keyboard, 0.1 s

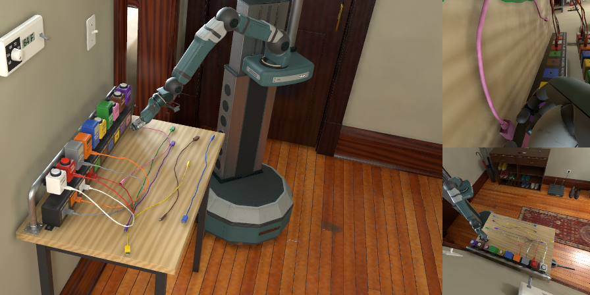R -233 1205 1931, -65 74 15, -23 0 -97, 17, tips 17 25 106, 17 69 108, 7 43 75. Base. Camera 1216, 6 55 83, 99 -11 0

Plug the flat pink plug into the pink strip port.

> a1 f2
